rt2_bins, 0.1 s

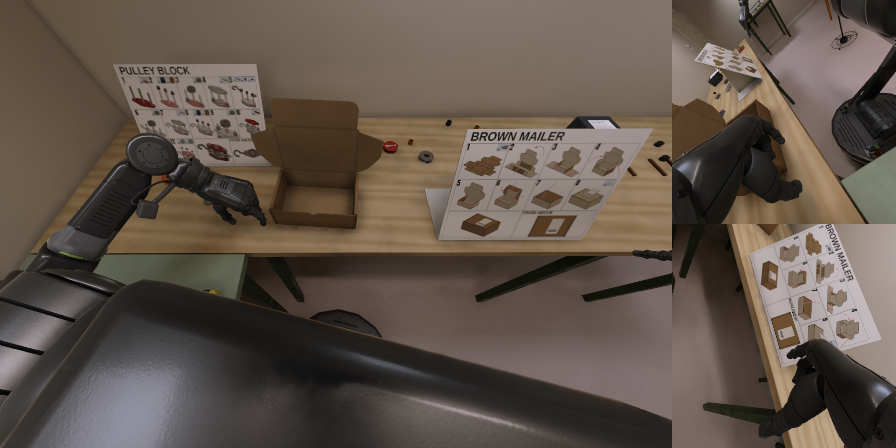R 373 -648 126, 21 -16 -96, 61 79 0, 71, tips 16 -12 123, 15 106 124, 7 43 74, -10 40 66, -21 39 60. L 281 294 122, -1 0 -100, -18 98 0, 40, tips 15 -9 124, 15 -85 125, 7 -43 74, -10 -40 66, -21 -39 59. Base. Head 14 59. Camera 56 14 594, 49 12 -86, 24 -97 0

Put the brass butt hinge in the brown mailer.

0 128 129 129 128 128 128 65 128 128 128 128 128 128 128 128 128 128 128 128 128 128 128 128 129 128 128 128 128 149 128 128 128 128 128 128 128 128 128 128 128 128 128 128 128 127 126 129 128 128
